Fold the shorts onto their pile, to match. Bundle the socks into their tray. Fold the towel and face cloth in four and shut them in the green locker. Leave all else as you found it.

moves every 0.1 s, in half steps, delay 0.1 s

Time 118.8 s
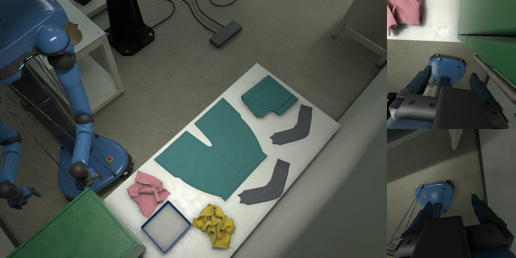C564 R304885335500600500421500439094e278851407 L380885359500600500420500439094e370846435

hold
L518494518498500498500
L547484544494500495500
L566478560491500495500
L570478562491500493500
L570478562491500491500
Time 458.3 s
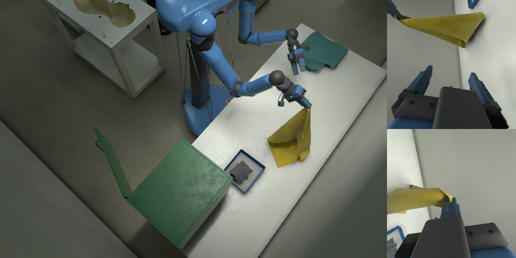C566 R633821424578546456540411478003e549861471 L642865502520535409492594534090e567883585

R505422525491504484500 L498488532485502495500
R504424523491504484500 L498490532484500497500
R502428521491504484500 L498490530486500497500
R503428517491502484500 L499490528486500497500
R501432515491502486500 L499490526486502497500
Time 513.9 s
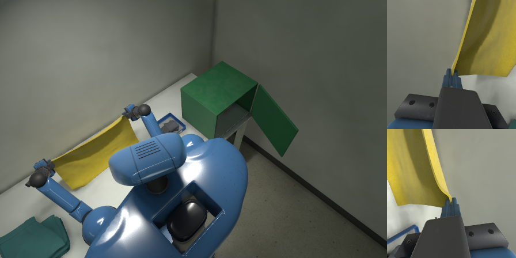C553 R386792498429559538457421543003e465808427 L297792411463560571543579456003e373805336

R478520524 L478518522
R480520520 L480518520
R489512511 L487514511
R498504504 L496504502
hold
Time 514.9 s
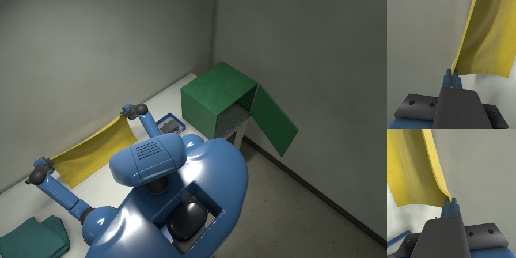C553 R382795502429559538457421543003e464807428 L293795415463560571543579456003e372804337

hold
hold
hold
hold
hold
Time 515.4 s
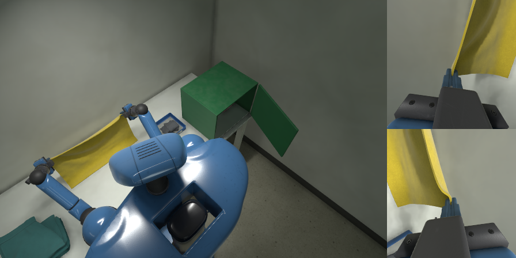C553 R383795502429559538457421543003e464807428 L293795415463560571543579456003e372804337

hold
hold
R493508507502502502500 L493508507502500502500
R485518515 L484520517
R482524519502502500500 L482524519500498502500
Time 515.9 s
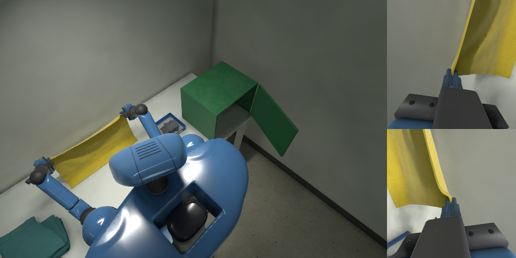C553 R380798504429558539458420543003e463807428 L291798417463559572542579457003e372803338

R482524521502504498500 L482524519
R482526519 L482526521500498504500
R482528519502502500500 L482526521
R480530520504502500500 L480528518502496502500
R480530520504504500500 L478532518502496502500
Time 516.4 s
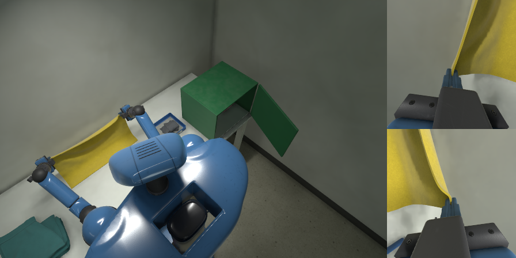C553 R375805509430559541458420543003e461805429 L286805422460559571542580457003e371802340

R480534522 L478534520
R478536524502500502500 L478536522502500504500
R478538524 L478538524
R480542524504500502500 L478542524502498502500
R478542522 L478542522502498502500
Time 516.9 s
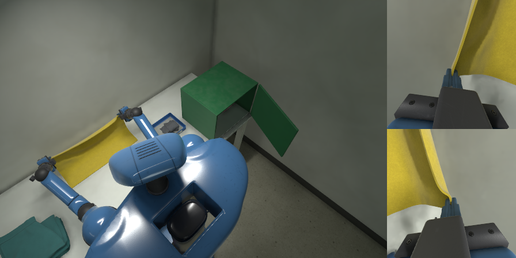C553 R369816516430557543459419542003e459802431 L279816429458557571541581458003e369798343

R478546522502502502500 L478546522504500502500
R478550522504502504500 L478550522
R480552520 L480552520502500504500
R495542506500500500500 L495540506500500502500
R513528487498500498500 L513528487498500498500
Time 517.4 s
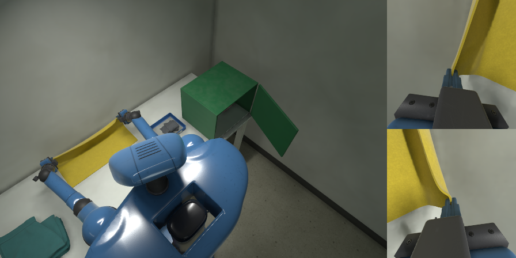C553 R364830521430556544461418541003e456799433 L275830433458556572540582459003e365793346

R533520469496500496500 L529520468496500496500
R542512460494500495500 L542514458494500495500
R542512458494500495500 L542512456495500493500
R538512461495500493500 L538512461495500493500
R533514467493500493500 L533514467495500493500
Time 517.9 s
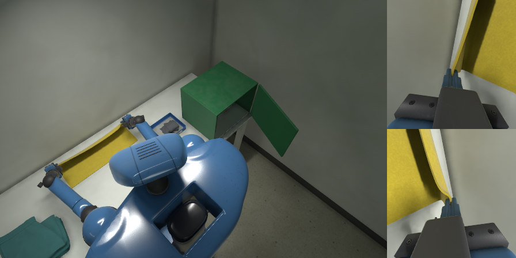C553 R374834511432561542457421545003e464808425 L284834424461561569543578456003e374804339

R531516469493500493500 L531516471495500493500
R529518472494500495500 L527518472494500495500
R524520474496500496500 L524518474494500497500
R522522476496500496500 L524520476496500496500
R522522478496500496500 L522522478496500496500
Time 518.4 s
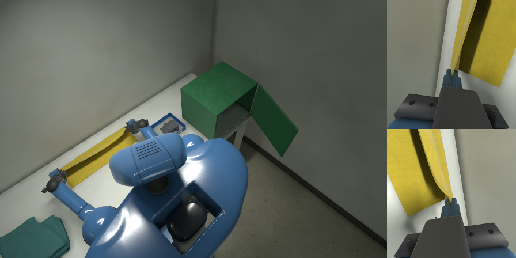C553 R381839504435566538454426548003e469814420 L292839416463566566547574452003e380811334

R520524480 L520526480496500496500
R518524481496500498500 L518526481
R511514489 L509514489498500498500
hold
R500500500
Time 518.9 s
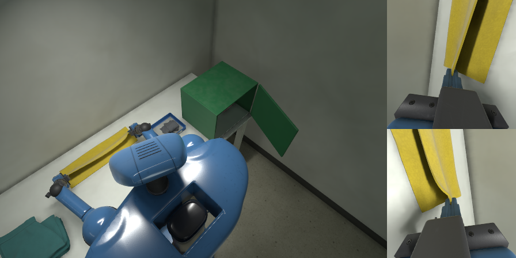C553 R385844500436568537452428550003e472816416 L295844412465568565549572451003e383813331

hold
R500500500
hold
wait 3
R504506498 L507506495
R508514495500498500500 L511512491
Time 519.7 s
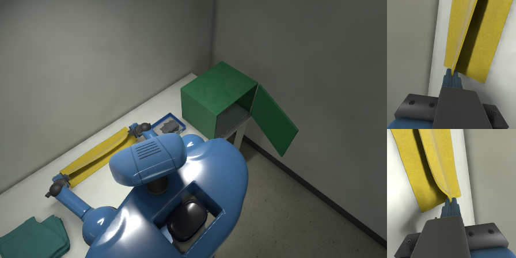C553 R385844500436568537452428550003e472816416 L295844412465568565549572451003e383814331

R511518493502498500500 L511516489502500502500
R513518493 L513518487
R513522491502498500500 L513522485502498502500
R513524491 L513522485
R513522491502500502500 L513522487
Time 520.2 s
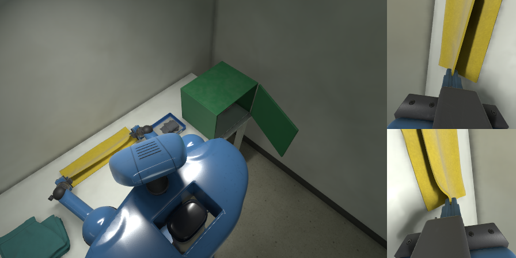C553 R388850498435567537452427548003e475819413 L299850409463566565548574452003e388817327

R513520491502500502500 L511522487502500502500
R511518493 L507518489
R509514493502500500500 L505514490502500502500
R506508497 L503510494
hold
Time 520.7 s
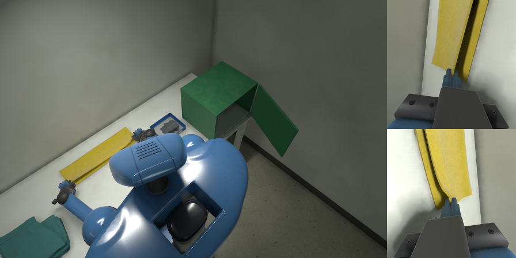C553 R391855496434565538453425547003e478821410 L301855406462565566546575453003e391819325

hold
R500500500
hold
hold
hold
hold
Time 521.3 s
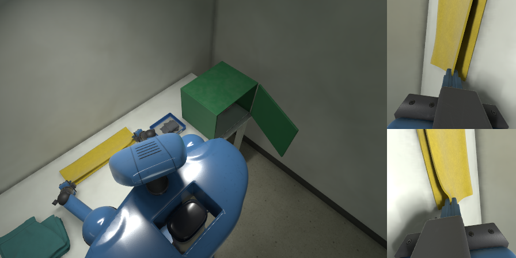C553 R391855496434565538453425547003e478820410 L301855406462565566546575453003e391819325

hold
R500498500500500500515 L500498498500500500515
R500496500500500500527 L502496498500500500527
R502496498 L502496498
R507496495 L504496496
R515496485 L513496485
R522498476 L524496476
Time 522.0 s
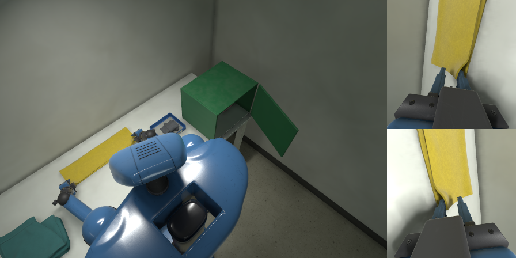C553 R392854494434565538453425547030e479821409 L302854405462565566546575453030e393820324

R527498472 L529496472
R526494474 L526494474
R522488478498502498500 L522488478496498500500
R520480482497502494500 L518480479492498497500
R516464483495504490500 L516464483490498495500
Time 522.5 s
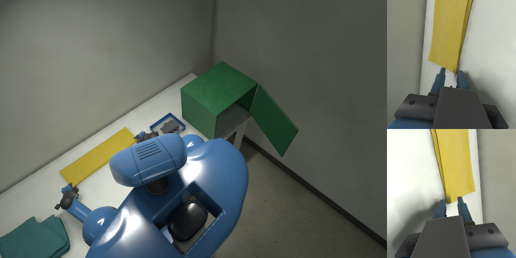C553 R399851488436567538452427548030e484824402 L309851398462567564547573451030e399823319

R513452485495504488507 L513452485489496493507
R507448491495504488500 L509448493487496493500
R503450494493506487513 L506450501486496495513
R495452493493506487500 L505454508486496495500
R487456491495504488518 L509456513487496493517
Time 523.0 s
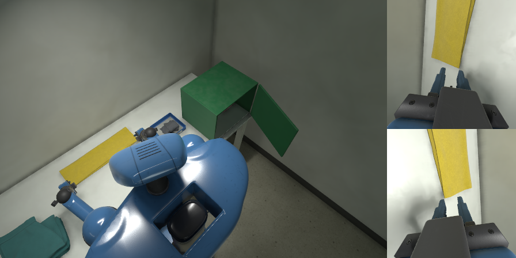C553 R400838485447576537446436554042e479822406 L312838396464576554553564445030e396821323

R483458490495504488500 L509458517487496493500
R479460488495504490504 L508460521488496495522
R479464490495504490500 L508464525490498495500
R477468490495504490503 L508468527490498495503
R475470492495502492500 L506472527490498497500
